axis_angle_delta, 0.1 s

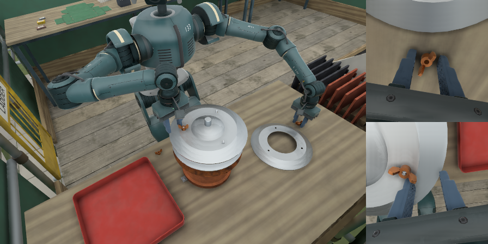R 415 -202 275, 0 0 -100, 5 -100 0, 37. L 549 416 13, 1 0 -100, -100 -1 -1, 32. Base. Camera 871 -412 829, -60 33 -73, 54 84 -7

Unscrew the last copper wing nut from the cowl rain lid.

right position: 2.1 -1.0 -0.1; rotation: -0.77 -0.10 -0.63 0.1; gripper: 3.6
left position: 0.0 0.0 0.0; rotation: 0.15 0.92 0.35 0.1
base: 0.0 0.0 0.0
